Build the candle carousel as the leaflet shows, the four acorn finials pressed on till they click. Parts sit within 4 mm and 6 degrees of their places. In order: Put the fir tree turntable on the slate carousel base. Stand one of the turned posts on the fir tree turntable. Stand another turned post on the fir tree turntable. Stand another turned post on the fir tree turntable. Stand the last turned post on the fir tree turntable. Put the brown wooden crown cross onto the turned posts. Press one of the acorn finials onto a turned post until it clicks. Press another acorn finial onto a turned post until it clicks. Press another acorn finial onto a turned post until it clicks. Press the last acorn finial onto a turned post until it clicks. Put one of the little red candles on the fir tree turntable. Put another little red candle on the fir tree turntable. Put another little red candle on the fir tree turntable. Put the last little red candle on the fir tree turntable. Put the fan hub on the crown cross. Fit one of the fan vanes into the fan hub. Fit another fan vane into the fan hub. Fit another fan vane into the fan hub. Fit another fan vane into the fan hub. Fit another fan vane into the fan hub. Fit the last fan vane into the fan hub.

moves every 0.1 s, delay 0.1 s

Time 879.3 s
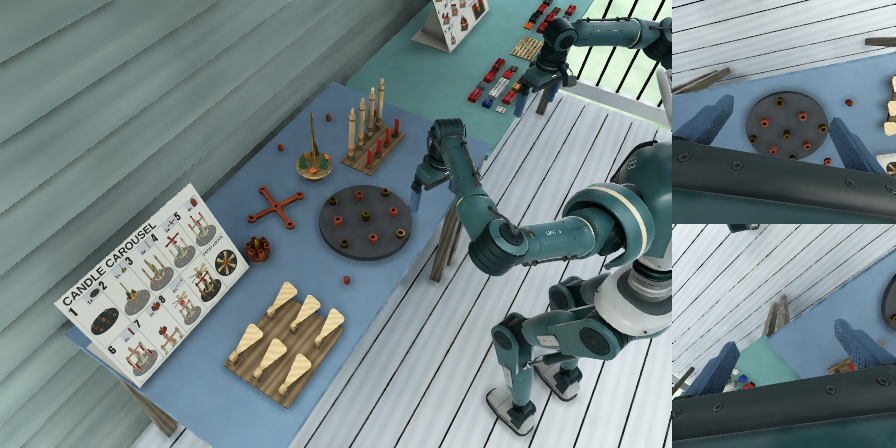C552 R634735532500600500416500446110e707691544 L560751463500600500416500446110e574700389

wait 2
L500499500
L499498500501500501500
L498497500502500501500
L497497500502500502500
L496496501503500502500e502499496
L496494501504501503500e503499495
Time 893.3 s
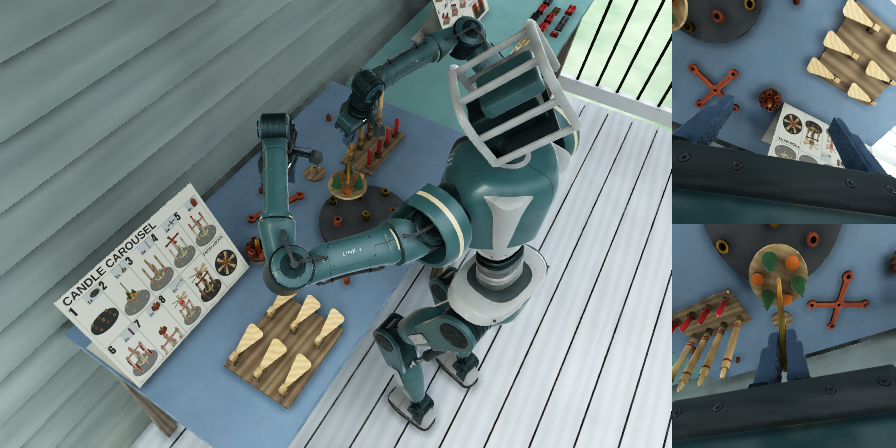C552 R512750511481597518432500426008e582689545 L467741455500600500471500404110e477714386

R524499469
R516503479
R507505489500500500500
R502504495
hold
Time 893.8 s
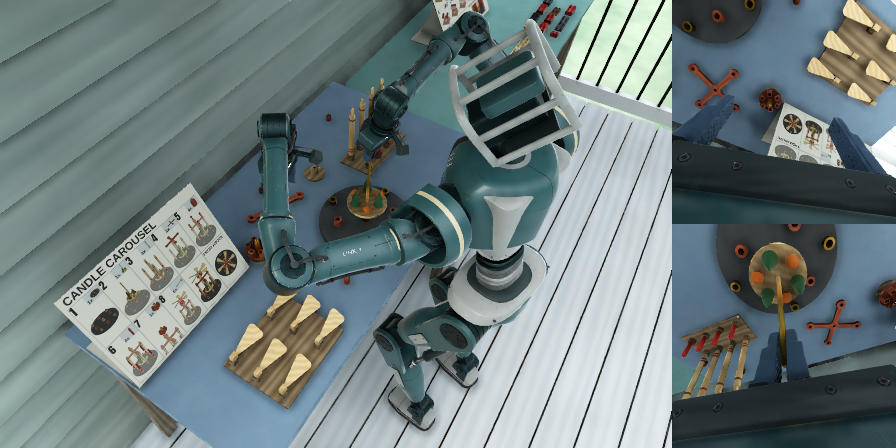C552 R522751499481597518432500426008e582687543 L467740455500600500471500404110e477714386

R500501500
hold
hold
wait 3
R499499500
hold
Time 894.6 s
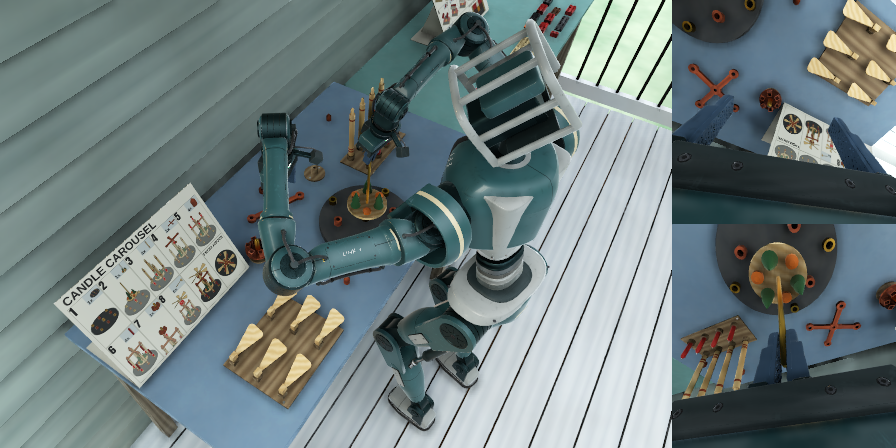C552 R522751498481597518432500426008e582687543 L467740455500600500471500404110e477714386

hold
hold
R500503500
R500506499
R500508499
R500508500
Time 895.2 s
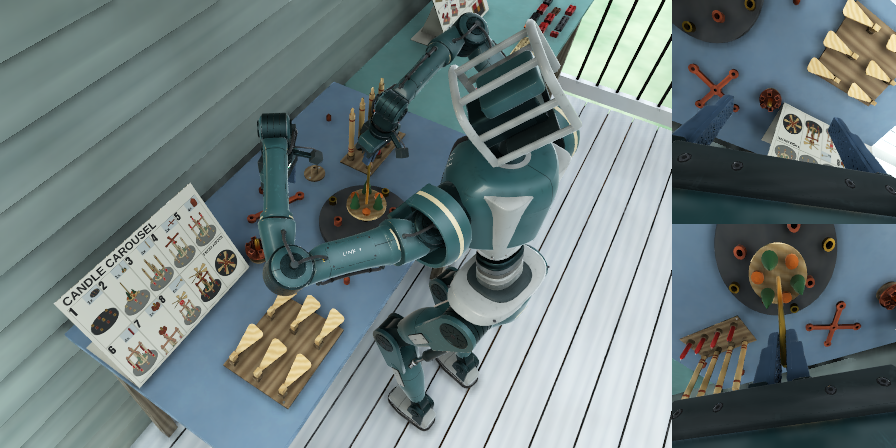C552 R521753498481597518432500426008e581688543 L467740455500600500471500404110e477714386

R501510501
R500512500
R500513500
R500511500
R500506500
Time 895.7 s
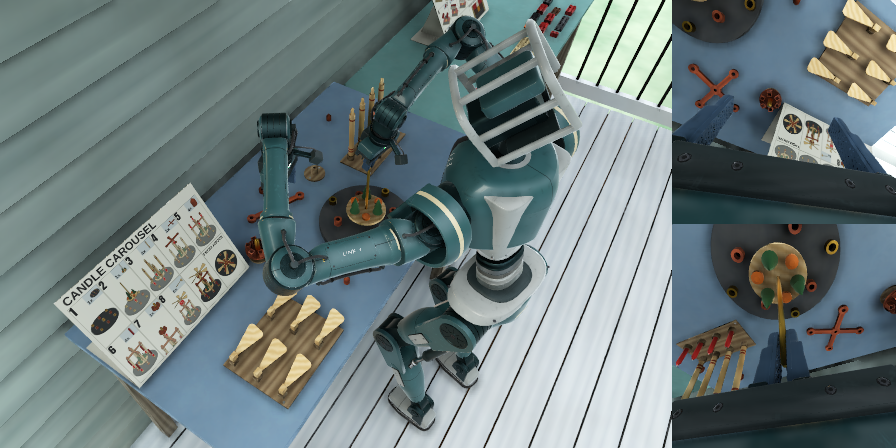C552 R521759498481597518432500426008e580690544 L467740455500600500471500404110e477714386

hold
hold
R500501500500500500517
hold
hold
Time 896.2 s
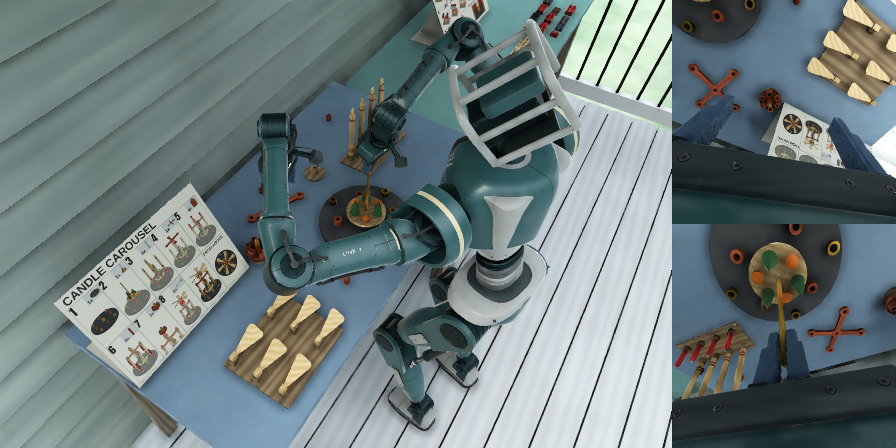C552 R521760498481597518432500426017e580690544 L467740455500600500471500404110e477714386

hold
hold
hold
R501496500
R502489498
R504481497
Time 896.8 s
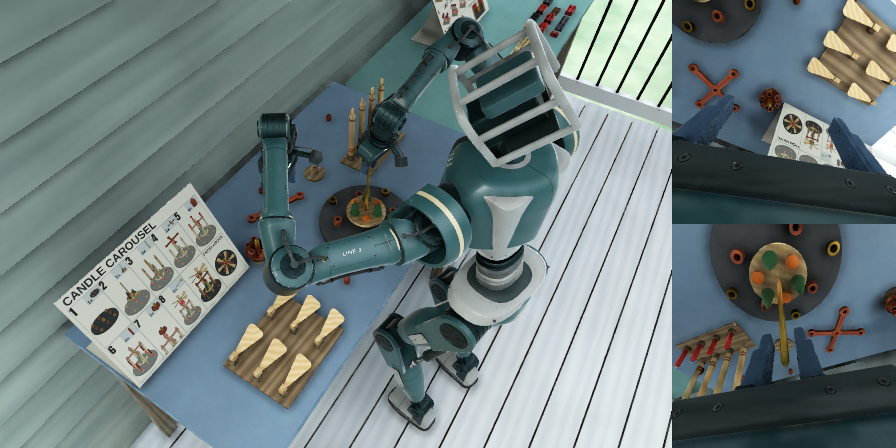C552 R522758498481597518432500426025e580690544 L467740455500600500471500404110e477714386

R505476496e507486497
R505474495500500500522e508485496
R505475495
R503480502499501499500
R500488513499503499500
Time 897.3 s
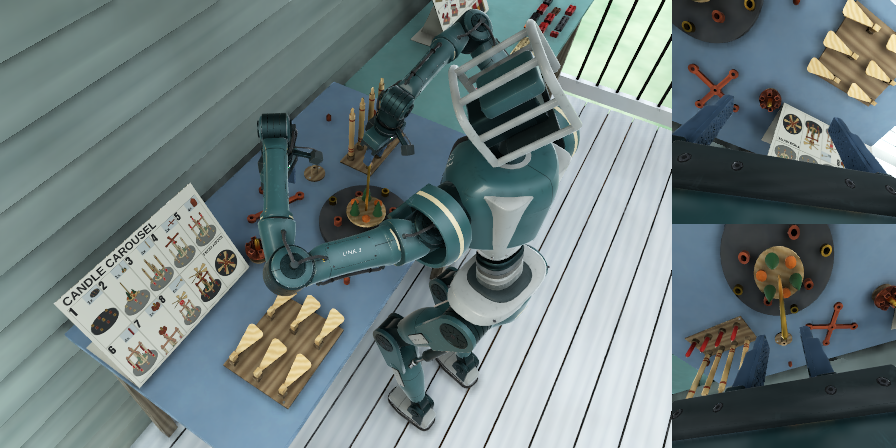C552 R524745496481597517432500427046e584684543 L467740454500600500471500404110e477714386

R497498528498506498500
R494507544497509496500
R491512555495512496500
R490514560495513496500e512517521
R490515561495513496500e511516518
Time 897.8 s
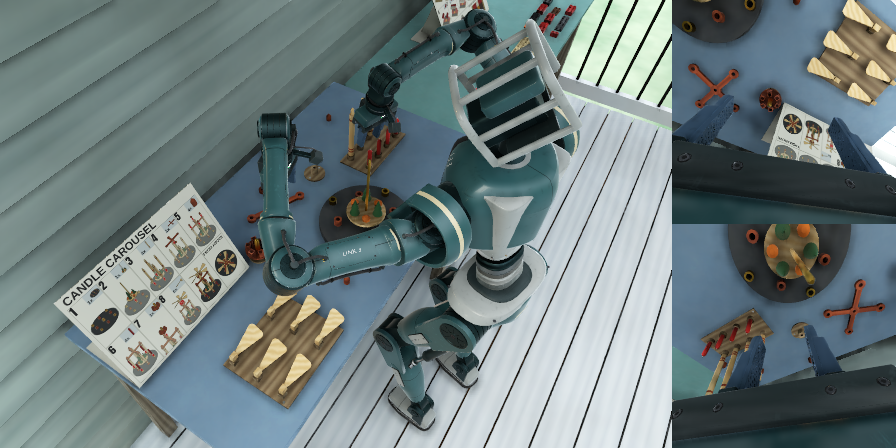C552 R521749520490599513420500440047e589690552 L467740455500600500471500404110e477714386

R490514560495513496500
R490514560495513497500
R490514561495513497500
R490513557495512498500
R491512551495511498500
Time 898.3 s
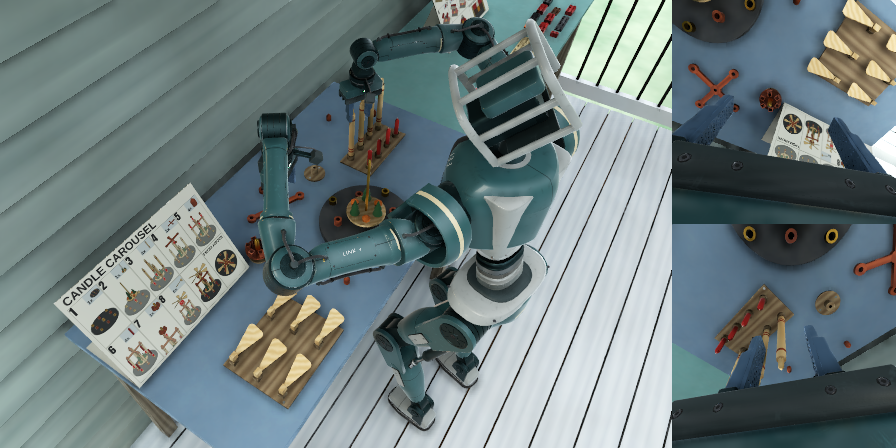C552 R516756551499600504408500460047e591701559 L467740455500600500471500404110e477714386

R492511540497509499500e492512499
R495511527498506499500e493508498
R496509515499503500500
R498507506
R499504502
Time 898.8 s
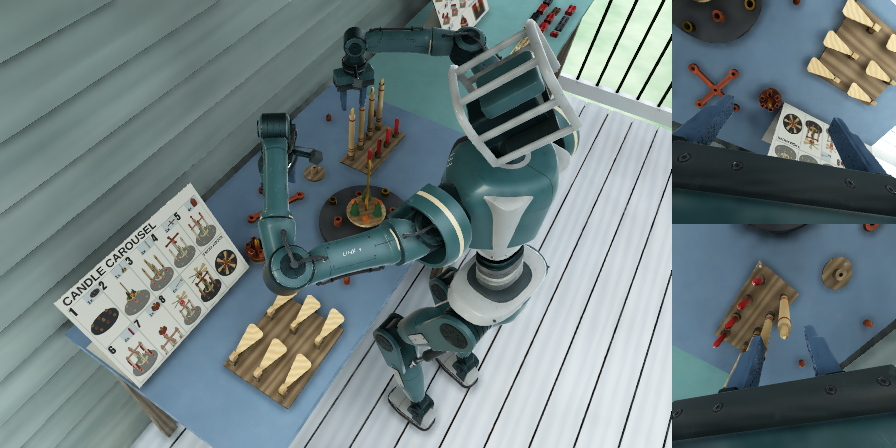C552 R513762565500600500405500469047e588706558 L467740455500600500471500404110e477714386

hold
hold
R500506500
R500512500
R500519500
R500523500
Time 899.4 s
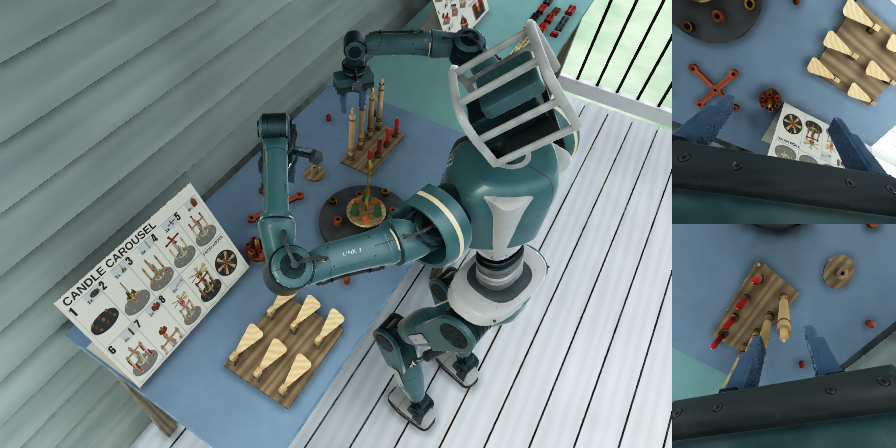C552 R513765565500600500405500469047e588708559 L467740455500600500471500404110e477714386

R500523499
R500520499500500499486
R500515500
R500511500500500500460
R500505500500500501467
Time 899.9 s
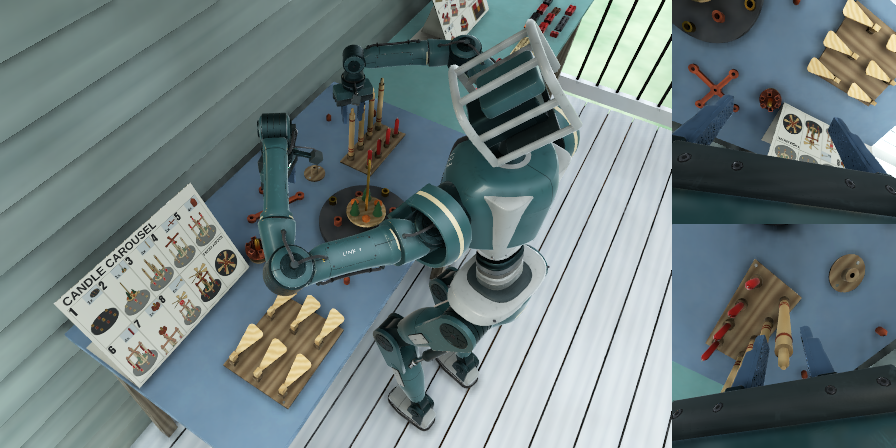C552 R513776565501600500405501469029e587713560 L467740455500600500471500404110e477714386

hold
R500500500500500500500
R500499500
R500493500
R500486500e500490498
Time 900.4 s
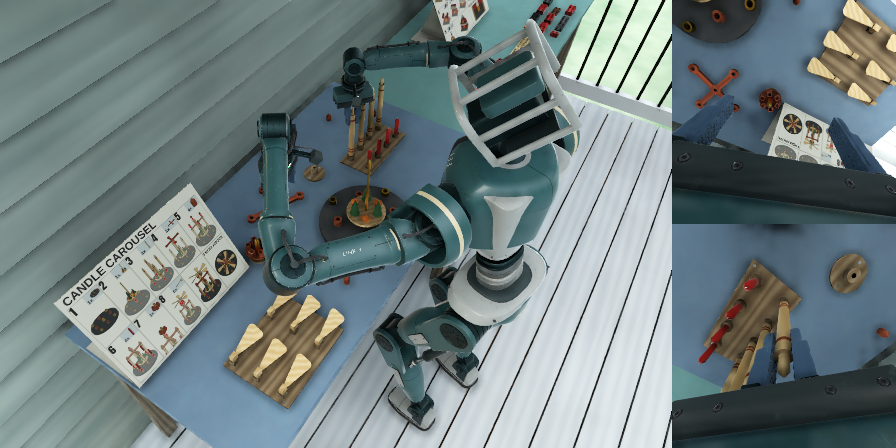C552 R513776565501600500405501469017e587713560 L467740455500600500471500404110e477714386

R500480500
R498475497
R494466489
R489459478
R482459465
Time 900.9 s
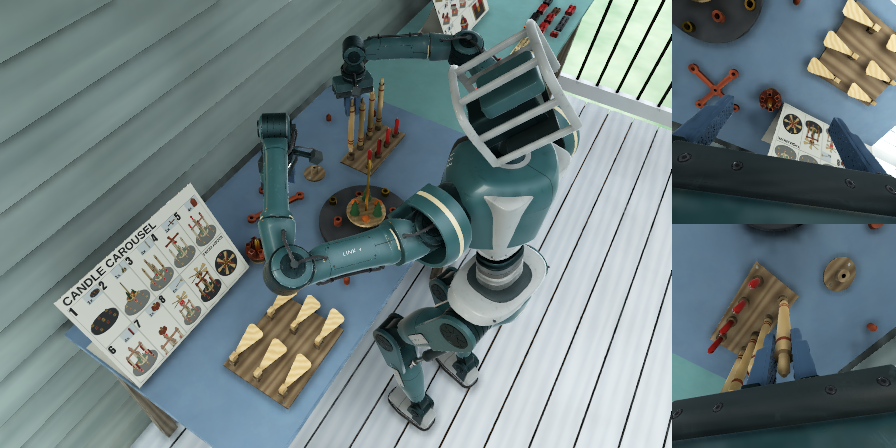C552 R512762562500600500405500469017e585705557 L468740455500600500471500404110e477714386

R477464454e476482473
R474471448e473483467
R474475446e473486464
R479478443
R486481440
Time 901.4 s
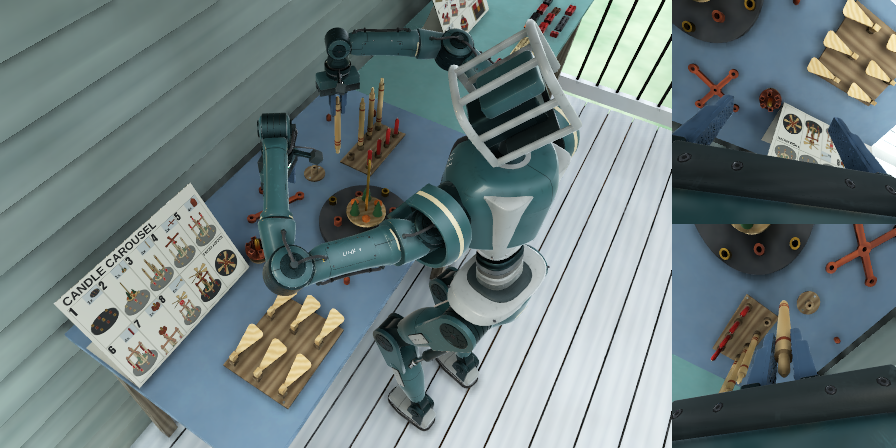C552 R499745536501600500405501469017e572697540 L467740455500600500471500404110e477714386

R496486438
R506490438
R519495440e504485493
R529500443e508483499
R537506448e511486504
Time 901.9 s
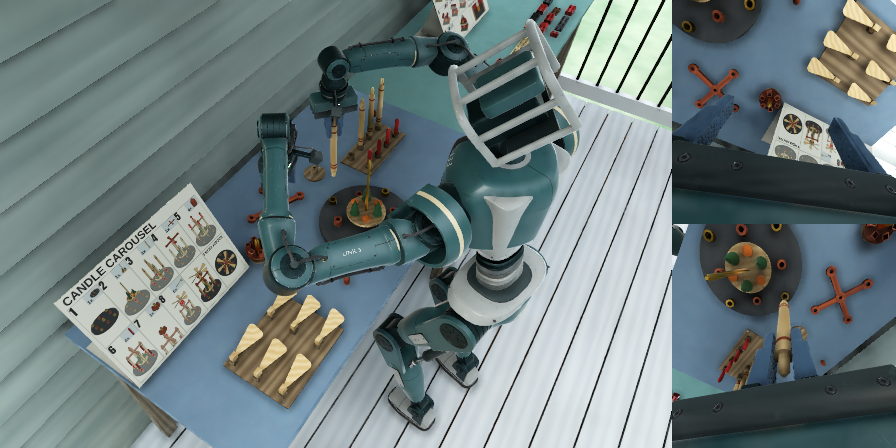C552 R502740504500600501405500469017e571691533 L467741455500600500471500404110e477714386

R541512452e510489505
R542521457499501499500e507494505
R539529461e503498502
R531537471
R520540481
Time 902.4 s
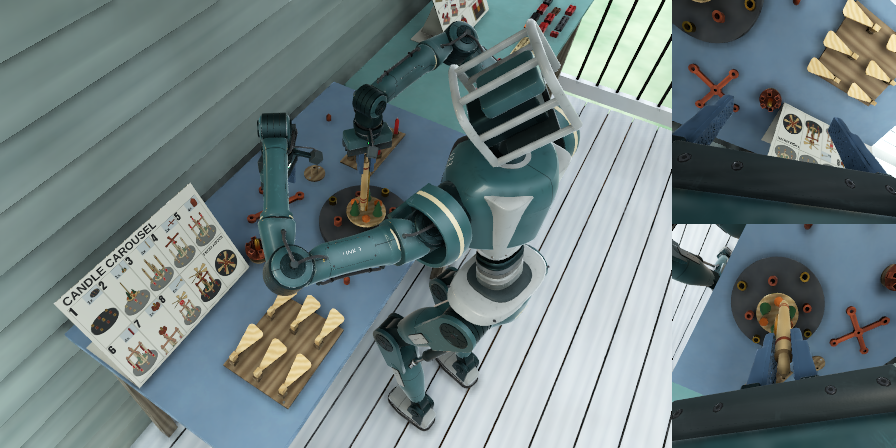C552 R522750480500600501405501470017e573688534 L468741455500600500471500404110e477714386

R511535490
R505526495
R501515498
R500508500
hold
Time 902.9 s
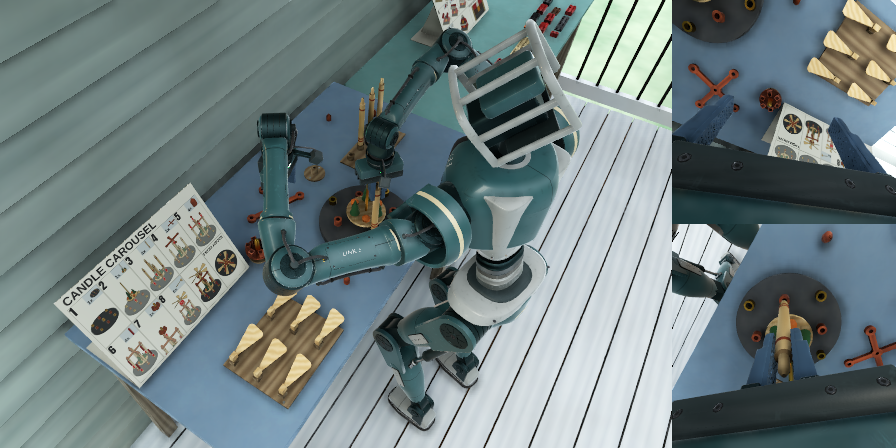C552 R527764476501600500405501470017e571692534 L467740455500600500471500404110e477714386

R500501500
hold
hold
R500503500500500501500
R500507500
R500509501
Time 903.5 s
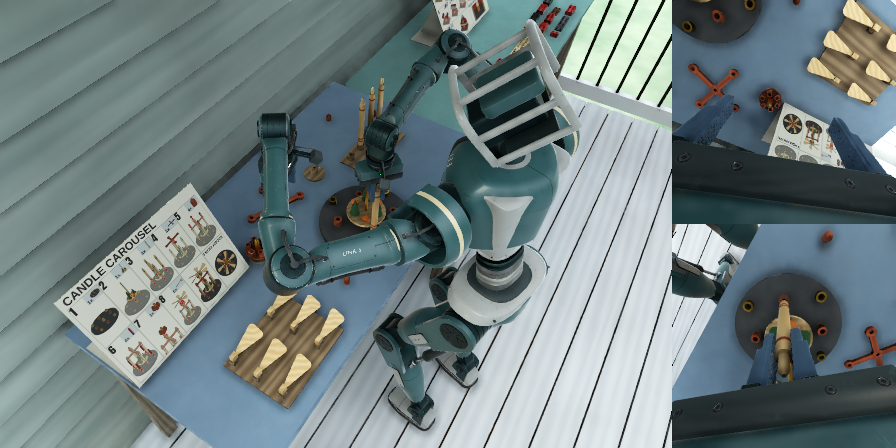C552 R527765476500600500405500470017e571693534 L467740455500600500471500404110e477714386

R500508501
R500509500
R500511499
R500511500
R500510500
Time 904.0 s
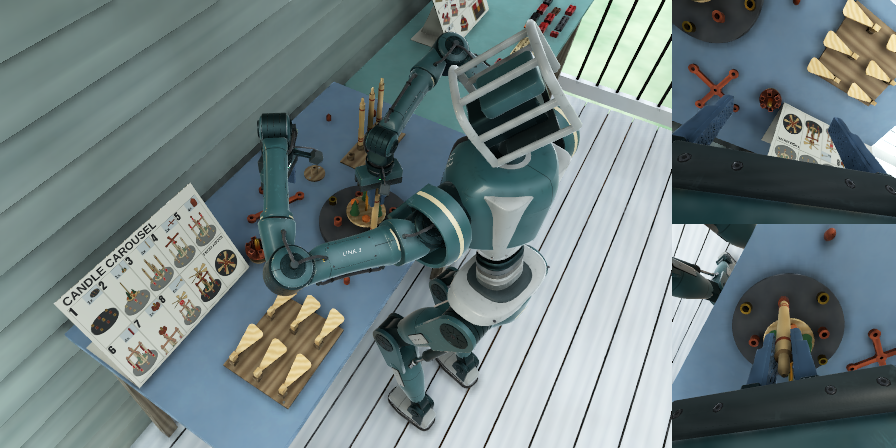C552 R527771476500600500405500470017e569695534 L468740455500600500471500404110e477714386

R500506500
hold
hold
R500501500500500500517
hold
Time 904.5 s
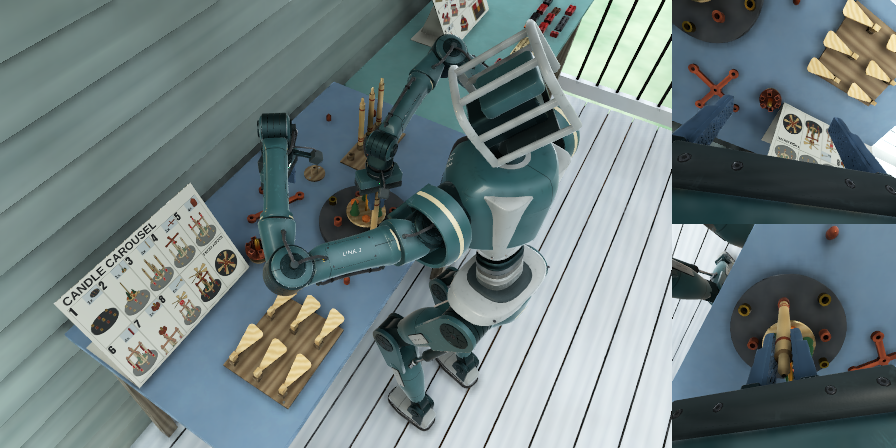C552 R527773476500600500405500470018e569696534 L468740455500600500471500404110e477714386

hold
hold
R500495500
R499488500
R499481500e505489499
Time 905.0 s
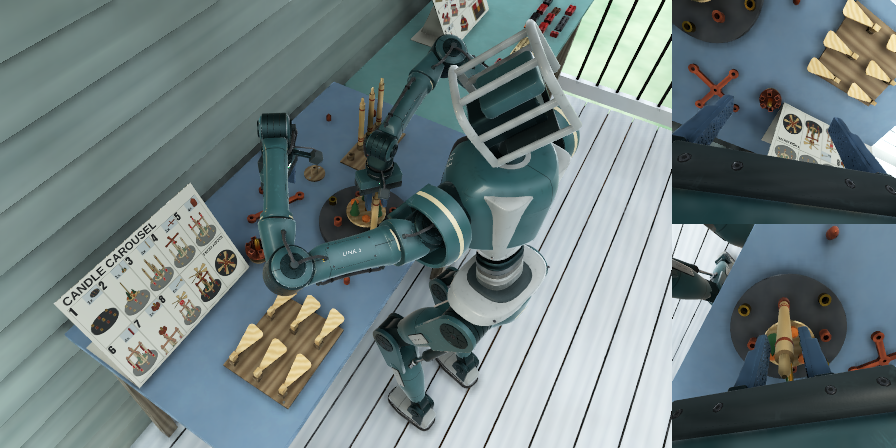C552 R527772476500600500405500470034e569695534 L467740455500600500471500404110e477714386

R500475500
R500472500500500500512
R500471500
R500470508
R499466521
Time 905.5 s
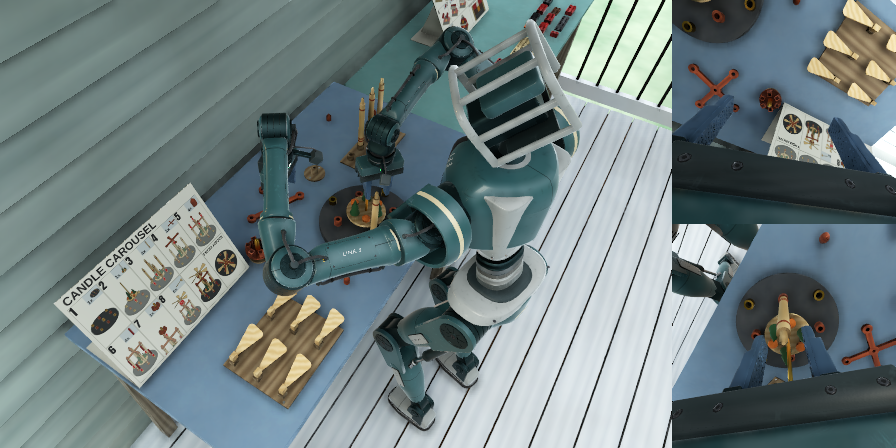C552 R527758476500600500405500470046e573689535 L467740455500600500471500404110e477714386

R498464536
R497466548e525491523
R497472557
R497480562
R497491564
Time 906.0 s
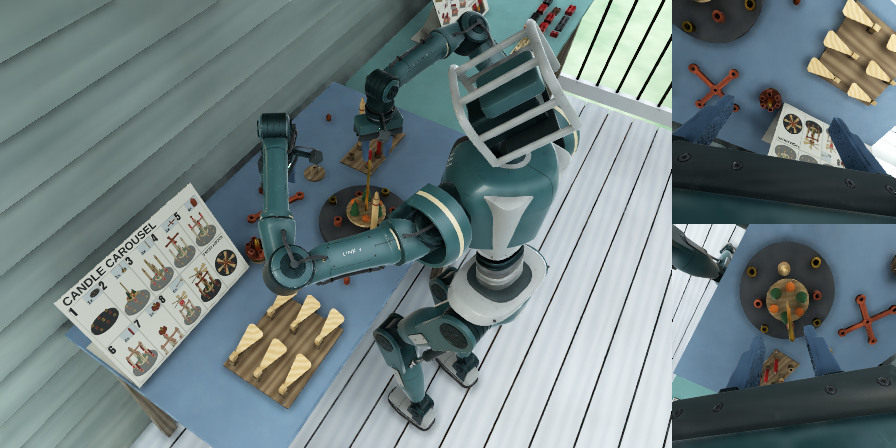C552 R525741500500600500405500470046e586687547 L468740455500600500471500404110e477714386

R496499566
R496507565e519512521
R497514565e516513518
R497519563
R496521563
